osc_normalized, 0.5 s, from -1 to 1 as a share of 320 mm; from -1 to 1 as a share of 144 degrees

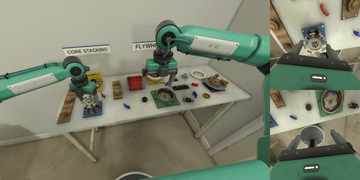R 476 -158 1014, 0 0 -100, 0 -100 0, 110. L 541 187 888, 0 0 -100, -32 -95 0, 83. Base. Camera 137 -11 1323, 72 -10 -69, -13 -99 0

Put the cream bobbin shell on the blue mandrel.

[0.000, 0.000, 0.000, 0.000, 0.000, 0.000, -1.00, 0.001, 0.003, -0.054, 0.000, 0.000, 0.000, -0.43, 0.000, 0.000, 0.000]
